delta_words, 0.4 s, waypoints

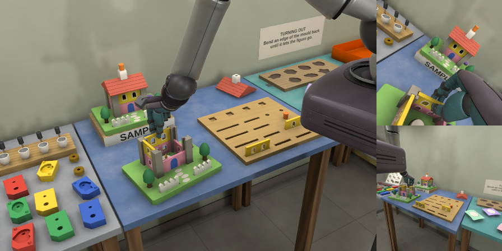R -121 576 907, -7 100 2, -51 -6 86, 4, tips 15 36 125, 24 53 126, 6 56 126, -10 41 59, -21 40 54. Base. Camera 671, -2 52 85, 100 4 0

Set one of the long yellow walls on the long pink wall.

R down 1 tipaway 0 open 3t500498500i500502500m500502500r500500500l501499500 B500501500
